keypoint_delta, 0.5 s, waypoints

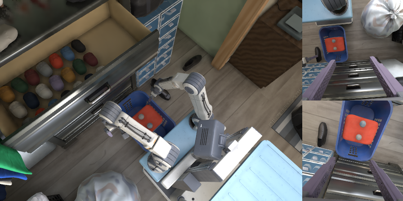R 61 1363 572, -14 99 10, -61 -1 -79, 80. L -124 948 230, 0 100 0, -73 0 -68, 80. Camera 2121, 3 93 37, 100 -3 0

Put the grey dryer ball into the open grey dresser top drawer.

R481714482465492520483494508 L500500500
